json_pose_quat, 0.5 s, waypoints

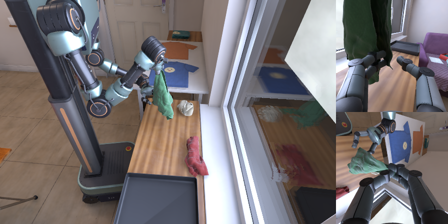R 408 -90 393, 15 70 -70, 23 66 72, 0, tips 0 -1 143, 12 0 146, -12 4 147. L 367 -60 158, 22 -97 -4, -97 -22 0, 22, tips 0 19 145, 12 -21 146, -12 -19 146. Base. Camera 328 -932 846, 11 74 -66, 99 -14 1
{"right": {"position": [0.408, -0.090, 0.393], "rotation": [0.026, 0.139, 0.910, 0.389], "gripper": 0.000, "thumb": [0.000, -0.001, 0.143], "index": [0.012, 0.000, 0.146], "middle": [-0.012, 0.004, 0.147]}, "left": {"position": [0.367, -0.060, 0.158], "rotation": [0.433, 0.565, -0.448, 0.541], "gripper": 0.022, "thumb": [0.000, 0.019, 0.145], "index": [0.012, -0.021, 0.146], "middle": [-0.012, -0.019, 0.146]}, "base": [0.000, 0.000, 0.000]}

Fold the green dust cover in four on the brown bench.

{"right": {"position": [0.409, -0.085, 0.394], "rotation": [0.026, 0.138, 0.911, 0.389], "thumb": [0.000, 0.024, 0.126], "index": [0.012, -0.022, 0.132], "middle": [-0.012, -0.022, 0.132]}, "left": {"position": [0.372, -0.057, 0.158], "rotation": [0.420, 0.574, -0.436, 0.552], "gripper": 0.026, "thumb": [0.000, 0.022, 0.145], "index": [0.012, -0.021, 0.147], "middle": [-0.012, -0.021, 0.147]}}
